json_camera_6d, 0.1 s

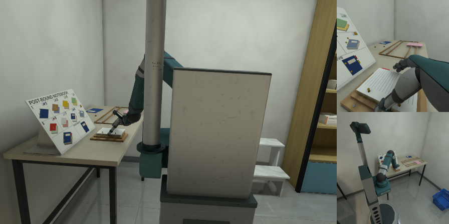R -349 106 1232, -72 65 23, -2 -35 94, 96, tips 15 -13 123, 21 106 124, 4 107 125. Base. Camera 477, 6 -97 -25
{"arm": {"position": [-0.349, 0.106, 1.232], "rotation": [-0.693, -0.671, -0.265, -0.019, -0.350, 0.937], "gripper": 0.096, "thumb": [0.015, -0.013, 0.123], "index": [0.021, 0.106, 0.124], "middle": [0.004, 0.107, 0.125]}, "base": [0.000, 0.000, 0.000]}

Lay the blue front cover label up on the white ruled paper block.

{"arm": {"position": [-0.349, 0.103, 1.231], "rotation": [-0.694, -0.670, -0.263, -0.016, -0.351, 0.936], "gripper": 0.096, "thumb": [0.015, -0.013, 0.123], "index": [0.021, 0.106, 0.124], "middle": [0.004, 0.107, 0.125]}, "base": [0.000, 0.000, 0.000]}
